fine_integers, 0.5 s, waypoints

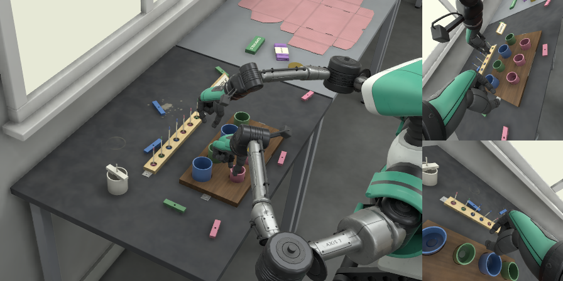R 654 -39 120, 2 0 -100, 100 -8 2, 8, tips 15 30 125, 15 63 126, 7 43 74, -10 41 65, -22 39 59. L 501 121 136, 0 0 -100, -76 65 0, 5, tips 15 -32 125, 15 -61 125, 6 -43 75, -10 -40 66, -22 -39 60. Base. Camera 88 1191 1191, 31 -70 -65, -89 -46 7
65376,-3859,11963,22996,21172,286,838,1491,2970,12469,1519,6288,12574,651,4328,7374,-958,4069,6545,-2159,3945,5932,50071,12121,13620,-13226,28486,-25,512,1518,-3201,12467,1547,-6105,12506,648,-4320,7476,-1028,-4026,6635,-2152,-3910,5984,0,0,0

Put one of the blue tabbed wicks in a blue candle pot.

75341,-2778,10516,21947,21652,977,581,1491,3170,12469,1519,6188,12574,646,4330,7386,-959,4071,6558,-2139,3939,5898,50105,12131,13688,-13227,28488,-43,538,1527,-3203,12471,1518,-6147,12508,645,-4310,7474,-1037,-4032,6655,-2103,-3895,6035,10,-6,0
